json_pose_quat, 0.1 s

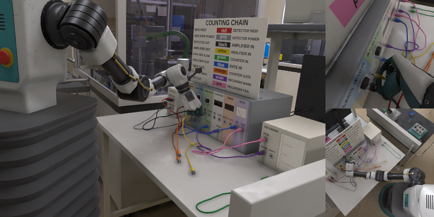R 648 -334 891, 60 0 -80, -55 -72 -42, 2, tips 18 33 107, 19 55 109, 7 45 63, -10 43 56, -22 41 51. Base. Camera -588 -635 1266, 90 34 -27, 37 -93 3
{"arm": {"position": [0.648, -0.334, 0.891], "rotation": [0.121, -0.880, 0.353, -0.295], "gripper": 0.002, "thumb": [0.018, 0.033, 0.107], "index": [0.019, 0.055, 0.109], "middle": [0.007, 0.045, 0.063], "ring": [-0.010, 0.043, 0.056], "little": [-0.022, 0.041, 0.051]}, "base": [0.000, 0.000, 0.000]}

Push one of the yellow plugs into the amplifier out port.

{"arm": {"position": [0.654, -0.337, 0.894], "rotation": [0.121, -0.879, 0.353, -0.297], "gripper": 0.000, "thumb": [0.020, 0.051, 0.095], "index": [0.024, 0.034, 0.092], "little": [-0.021, 0.041, 0.051]}, "base": [0.000, 0.000, 0.001]}
